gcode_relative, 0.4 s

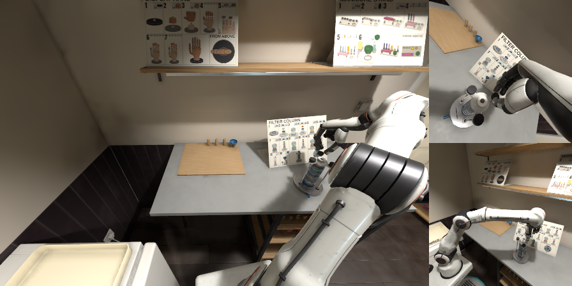R 490 -482 1127, 1 -2 -100, 98 19 0, 15, tips 22 48 176, 34 84 178, 9 85 178, -14 57 94, -30 56 84. Base. Camera 28 140 1553, 81 -14 -57, -17 -99 0

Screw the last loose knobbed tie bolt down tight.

G91 G1 X0.9 Y-1.2 Z0.0 A0.0 B0.0 C24.0 S15.4
